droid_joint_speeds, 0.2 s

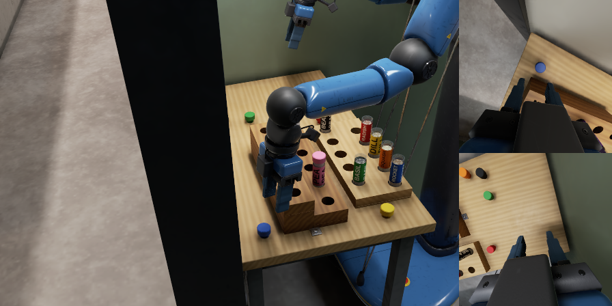R joints 9 -23 136 0 -96 0, 342 -255 174, 29 -4 -96, -15 -99 0, 44. L joints 15 23 75 1 -90 -2, 586 350 110, 12 2 -99, 23 -97 1, 44. Torso joints 843. Base. Camera 808 1117 832, -14 -79 -60, -97 23 -8

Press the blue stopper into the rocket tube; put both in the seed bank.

[0.00, 0.00, 0.00, 0.00, 0.00, 0.00, 0.53, -0.09, 0.32, -0.82, -0.06, 0.47, 0.19, 0.53, 0.000, 0.000, 0.000, 0.00]
